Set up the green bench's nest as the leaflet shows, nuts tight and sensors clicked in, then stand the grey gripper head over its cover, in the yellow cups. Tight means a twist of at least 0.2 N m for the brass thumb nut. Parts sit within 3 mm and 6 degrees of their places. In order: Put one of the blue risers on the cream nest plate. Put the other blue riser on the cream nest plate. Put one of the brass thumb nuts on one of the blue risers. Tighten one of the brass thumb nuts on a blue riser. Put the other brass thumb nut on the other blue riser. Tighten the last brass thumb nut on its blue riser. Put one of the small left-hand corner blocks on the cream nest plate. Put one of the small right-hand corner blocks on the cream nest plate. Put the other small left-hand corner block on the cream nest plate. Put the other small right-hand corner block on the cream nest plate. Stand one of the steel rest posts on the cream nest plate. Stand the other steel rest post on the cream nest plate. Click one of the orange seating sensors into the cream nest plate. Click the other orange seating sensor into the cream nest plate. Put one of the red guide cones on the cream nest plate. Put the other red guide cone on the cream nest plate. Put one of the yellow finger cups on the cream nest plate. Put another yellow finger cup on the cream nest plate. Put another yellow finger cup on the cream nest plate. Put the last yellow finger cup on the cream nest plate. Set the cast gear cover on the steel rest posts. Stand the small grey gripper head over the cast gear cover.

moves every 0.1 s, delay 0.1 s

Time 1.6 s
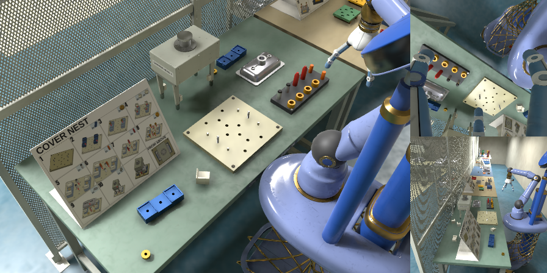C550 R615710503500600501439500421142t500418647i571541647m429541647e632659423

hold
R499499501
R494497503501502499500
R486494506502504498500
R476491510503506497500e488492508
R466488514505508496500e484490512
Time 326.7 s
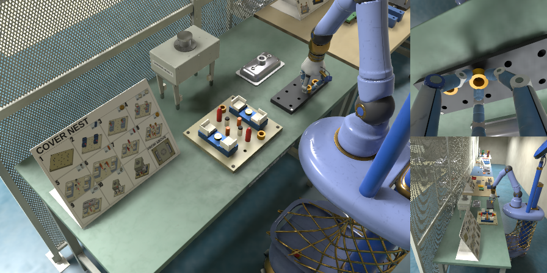C550 R598774548500600500400500507023t500481646i517509646m483510646e608644503

R496472498500497500500
R491461496500493500500
R480457491500488500500t500516492i480489488m519488488
R469459487499485500500t500518491i477488486m522487486
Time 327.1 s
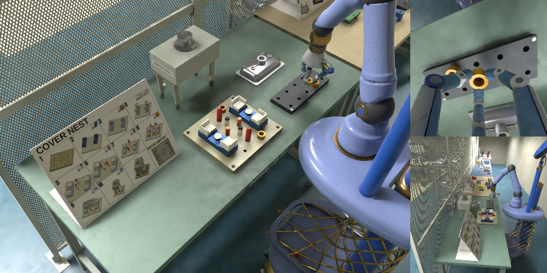C550 R596762547500600501400500502023t500481646i517509646m483510646e611640494

R457466483499481500500t500520490i475487484m524485484
R450475479499478500500
R444483477500475500500
R443490476499473500500
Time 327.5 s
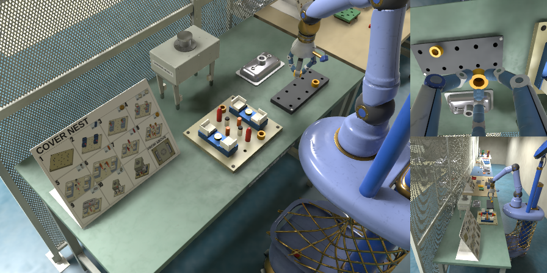C550 R579748540500600501403500476022t500481646i517509646m483510646e612636483

R443494477499472501500
R443497476499471501500
R442499475500470501500
R442500476500469501500
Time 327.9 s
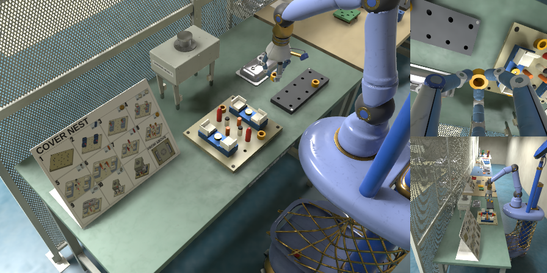C550 R555745530500600500420500440022t500481646i517509646m483510646e606637484

R442501477499469501500e471511507
R442502476499470501500
R442505475500471501500
R442508476500472501500
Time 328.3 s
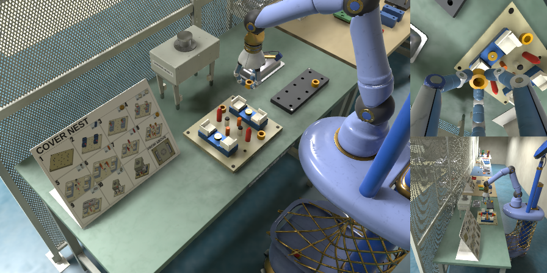C550 R531745520501600500453500412022t500481646i517509646m483510646e594642487

R443514477500474501500
R446520478500477501500
R453530480500480501500
R461538484500483502500
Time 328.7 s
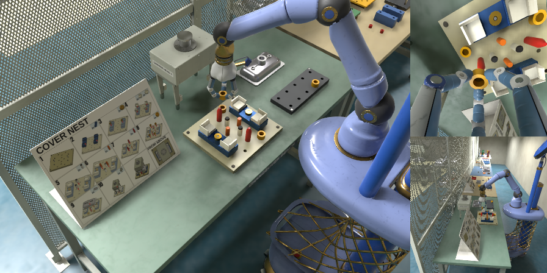C550 R507750510501600500489500401022t500481646i517509646m483510646e578652491

R473544489500486502500
R486543494500490501500
R495533498500495501500
R499521501i475488485
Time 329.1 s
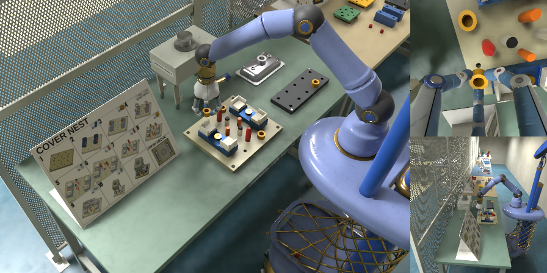C550 R495767504501600500510500401022t500481646i517509646m483510646e565664493

R501510501
Rt500514493i481492490m518489489
Rt500513494i482492491m517489490
hold
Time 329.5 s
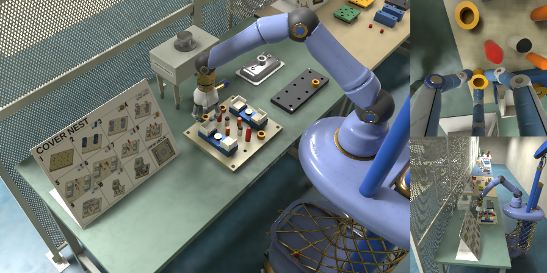C550 R495773504500600500512500401022t500481646i516510646m483510646e564666494

hold
R501501500501500501500
R502502500
R501503500501500501500
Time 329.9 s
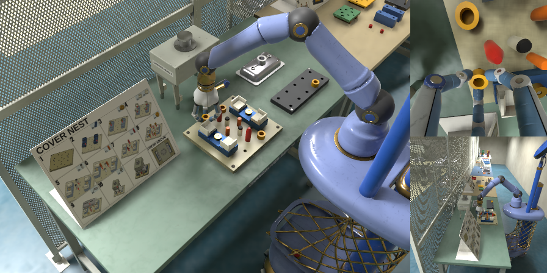C550 R495773505500600500511500401022t500481646i516510646m482510646e564666494

R500504501
R500505500
R500505500i483491491m519490489
R500506500
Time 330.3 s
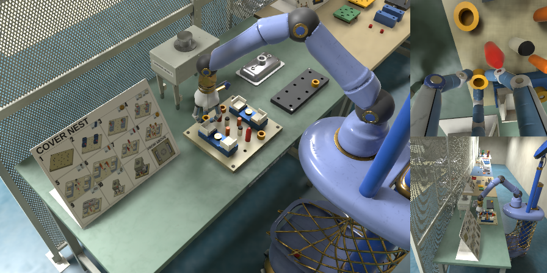C550 R496775505499600501511501401022t500481646i516510646m482510646e564666494

R500507500
hold
hold
Rt500514493i481491490m519489488
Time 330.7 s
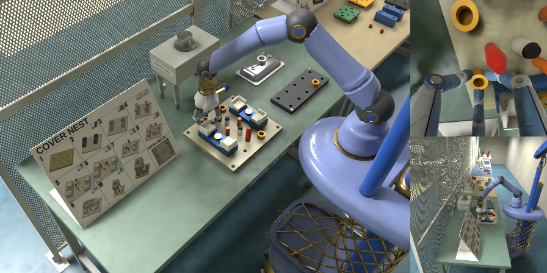C550 R495777505499600501511501401022t500481646i517510646m483510646e563667494

Rt500513494i483492491m518489490
Rt500510496i487494494m514492493
Rt500503499i495498498m505497498
Rt500499500i501500500m500501500
Rt500499500i501500500m499501500
Rt500498500i501501500m499501500
Rt500498500i502501500m498501500
Rt500494500i505503500m495503500
Ri505503500
R500500500t500496500
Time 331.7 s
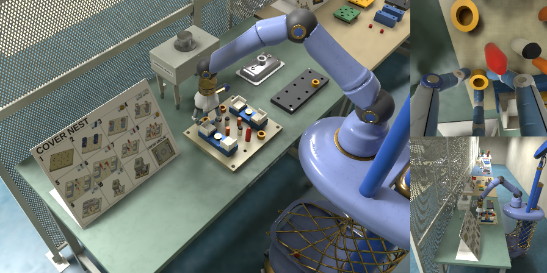C550 R496777505499600501511501401031t500477646i520512646m479512646e563667494

Rt500498500
R500498500
R500489500
R501479500
R504469499500501500500
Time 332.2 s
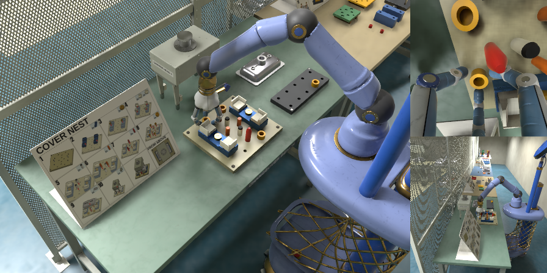C550 R495776505499600501511501401039t500472646i524514646m476514646e563667494

R508464497500503500500
R519462492500505500500
R531465487499507500500
R544473482499508499500
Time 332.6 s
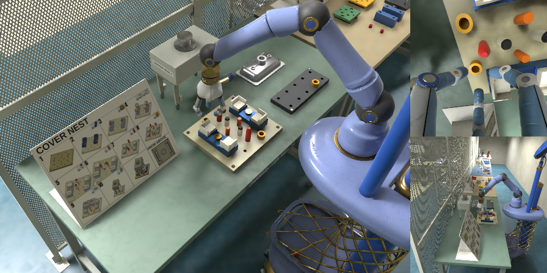C550 R499762503498600502507502400039t500472646i524514646m476514646e571658491

R552482479499510499500
R558491480500512499500
R560496486500513499500
R561499500499514499500
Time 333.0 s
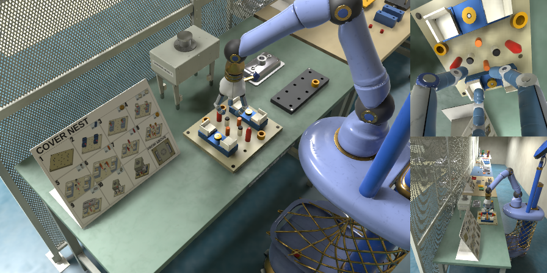C550 R519753495498600501493501400039t500472646i524514646m476514646e587644483

R560499514499514498500
R557500525499515498500
R554500532499516499500
R551500536499516499500
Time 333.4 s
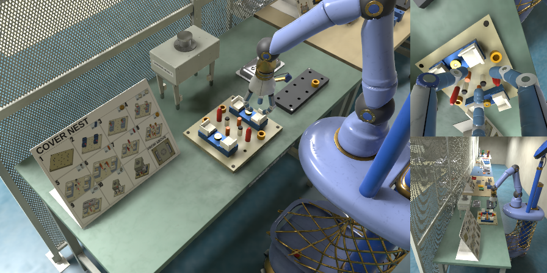C550 R544753499498600501473501404039t500472646i524514646m476514646e603637477

R550499539499516499500
R548499540500516499500
R546500542500516499500
R545500543500515499500
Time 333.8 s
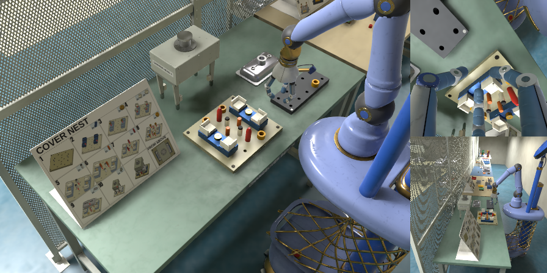C550 R565752515498600500452499412039t500472646i524514646m476514646e612635476

R544500544500515499500
R545500545500514498500
R544502546501513498500
R543506546501513499500
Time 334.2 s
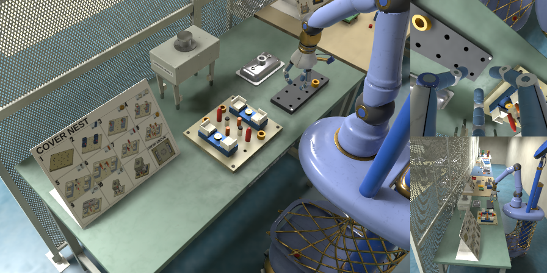C550 R583752533499600499435499424039t500472646i524514646m476514646e615635480

R542512545501512499500
R538521540501510499500
R531529534501508499500
R521536523501506499500
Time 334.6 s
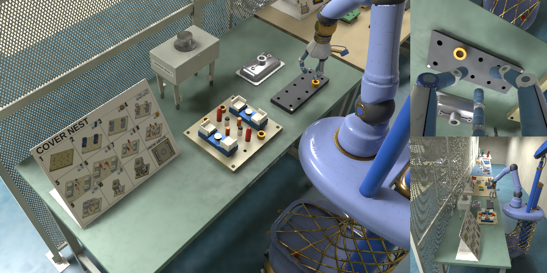C550 R601757551499600500423499436039t500472646i524514646m476514646e614639493

R513538514501504500500
R506535506
R502528501e492512519
R500516500e493507510
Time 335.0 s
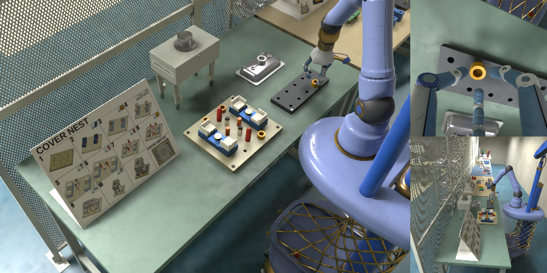C550 R607772558499600500419499441039t500472646i524514646m476514646e614646507

R500506500
hold
hold
Rt500502500i498499500m502499500
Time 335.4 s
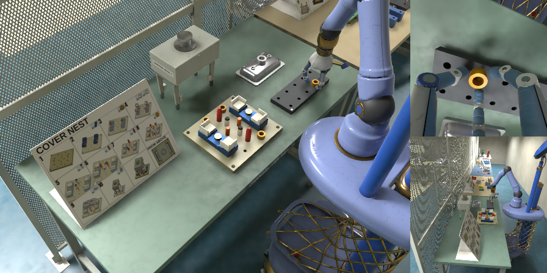C550 R607776558499600500419500441039t500472646i524514646m476514646e612648510

Rt500505500i496498500m504497500
hold
Rt500505500i496498500m504497500
Rt500505500i496498500m504498500
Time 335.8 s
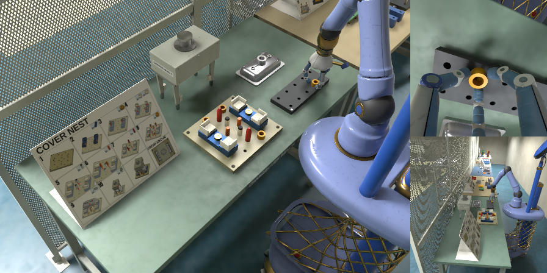C550 R607776558500600500419500441031t500477646i521512646m479512646e612648510

Rt500505500i496497500m504498500
Rt500499500i499499500m504498500
Rt500502499i499499499m501499499
Rt500510496i489493495m511494495
Rt500518492i480488489m519489489
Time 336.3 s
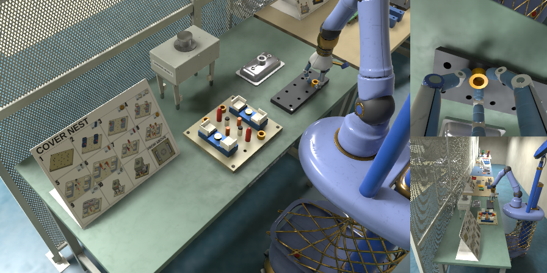C550 R607776558500600500419500441027t500478647i519511647m482510647e612647510

R500499500t500516493
R500494500
R500489500i482490490
R500485500
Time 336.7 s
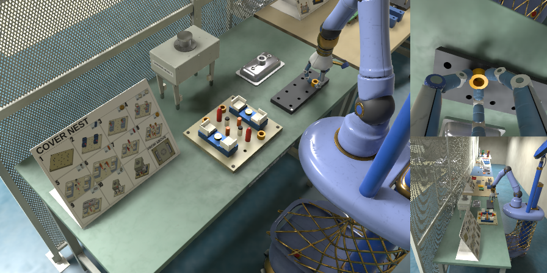C550 R607776558500600500419500441023t500481646i517510646m483510646e612647509

R499481499
R497471497500498500500
R493461492499494499500
R485456483499491499500t500516492i481489489m519488488
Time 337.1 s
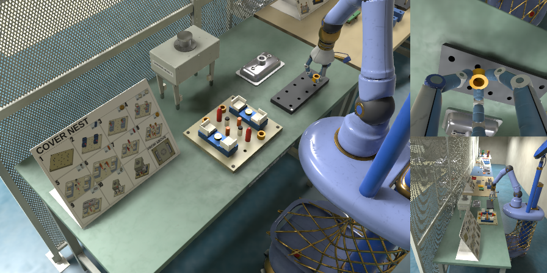C550 R607767558499600501420500440023t500481646i517510646m483510646e613643503

R476457473500488500500t500518491i479488487m522487486
R467465463500484500500t500520490i476486485m524486485
R462475456499482500500t500520489i475486484m525485483
R459484453499480500500
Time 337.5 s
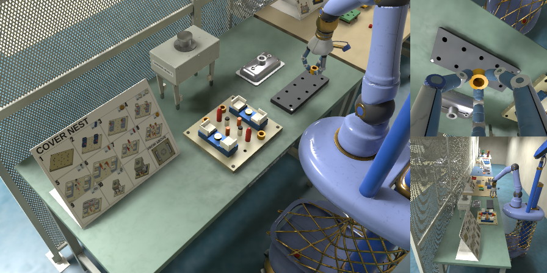C550 R597750547500600501431501428022t500481646i517510646m483510646e616636485

R457490452499478500500
R457495451499477500500
R457498452499476500500
R457499451499475500500
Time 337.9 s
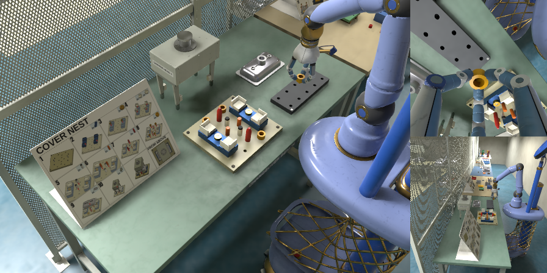C550 R580745527500600501455501410022t500482646i517510646m483510646e618634473

R457500451499475500500
R456501451498475500500
R456502451498476501500
R456504452499477501500
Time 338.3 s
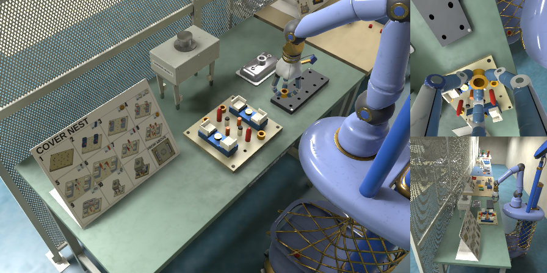C550 R562744507501600501490501401022t500482646i517510646m483510646e616634469

R457507452499478501500
R457513452499479501500
R458520454499480501500
R463530458499483501500
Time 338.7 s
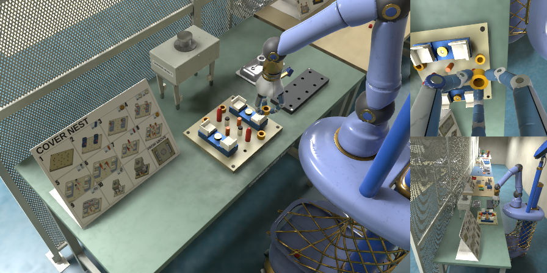C550 R544747487501600501521501402022t500482646i517510646m483510646e607635472

R468539465499485501500
R479544476499489501500
R488545485499492501500
R495534493499496501500
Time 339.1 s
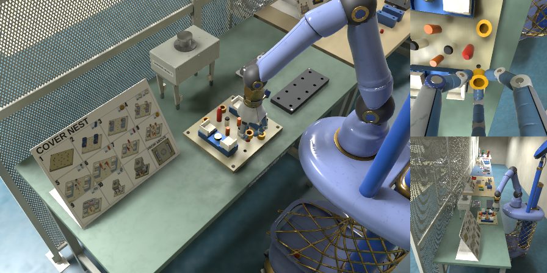C550 R531762473501600501541501409022t500482646i517510646m483510646e589642477

R499521497
R500510499
Rt500514493i481491490m519488489
Rt500513494i482492491
